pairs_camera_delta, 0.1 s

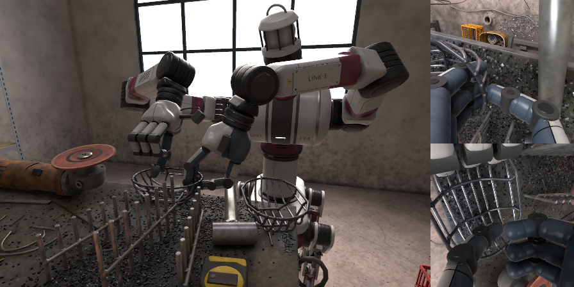R -130 50 523, -16 95 -28, -29 -31 -91, 2, tips 0 -8 148, 23 11 109, 0 12 108, -23 11 109. L -18 96 514, -39 89 24, 89 43 -15, 0, tips 0 -10 132, 23 -27 147, 0 -23 147, -23 -24 147. Camera 266, -1 -96 -28

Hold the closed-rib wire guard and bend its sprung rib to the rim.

R: position x=-18 y=-5 z=+3 rotation rx=+0.4 ry=+0.1 rz=+1.0 grip=-2 thumb thumb_x=+0 thumb_y=+13 thumb_z=-6 index index_x=+0 index_y=+0 index_z=+0 middle middle_x=+0 middle_y=+0 middle_z=+0 ring ring_x=+0 ring_y=+0 ring_z=+0 | L: position x=+14 y=+13 z=-5 rotation rx=-0.3 ry=+0.0 rz=-2.4 thumb thumb_x=+0 thumb_y=-7 thumb_z=-6 index index_x=+0 index_y=+28 index_z=-10 middle middle_x=+0 middle_y=+28 middle_z=-12 ring ring_x=+0 ring_y=+28 ring_z=-10
